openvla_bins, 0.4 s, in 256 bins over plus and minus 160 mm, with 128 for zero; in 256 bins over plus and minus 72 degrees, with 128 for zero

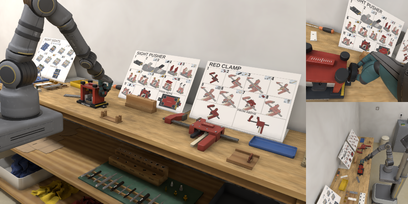R -245 -52 1305, -26 78 57, 86 -7 50, 0, tips 1 33 101, 13 53 106, 6 38 53. Base. Camera 422, 7 -96 -28

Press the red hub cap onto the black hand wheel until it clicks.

135 131 123 128 128 128 0 128 128 128 128 128 128 128 128 128 128 128 128
